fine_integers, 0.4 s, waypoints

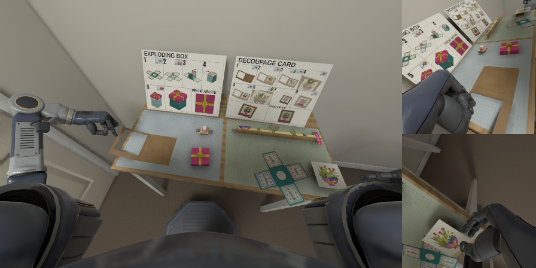R 244 -614 83, 14 92 -36, -5 -35 -93, 14, tips 15 32 125, 24 62 125, 6 61 125, -10 40 66, -22 39 60. L 417 363 114, -15 -29 -94, -57 80 -16, 0, tips 21 -44 80, 17 -48 124, 6 -44 74, -10 -40 66, -22 -38 60. Base. Head 0 56. Camera 103 -1 581, 56 0 -83, 0 -100 0
24381,-61353,8299,-19297,1468,-1038,1444,1515,3174,12467,2374,6151,12548,594,6085,12548,-979,4021,6646,-2154,3898,6001,41699,36302,11424,8476,-27551,3501,0,2122,-4435,8041,1722,-4760,12447,611,-4365,7407,-984,-4027,6618,-2226,-3831,6027,0,0,0,0,9774

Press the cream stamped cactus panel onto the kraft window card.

24372,-61414,7418,-19338,1459,-1018,1421,1525,3190,12466,2390,6172,12486,592,6102,12556,-1006,4025,6688,-2135,3900,6012,41696,36308,11431,8473,-27551,3506,0,2076,-4383,8051,1733,-4808,12407,613,-4365,7398,-979,-3976,6615,-2223,-3832,6018,4,1,0,3,9772
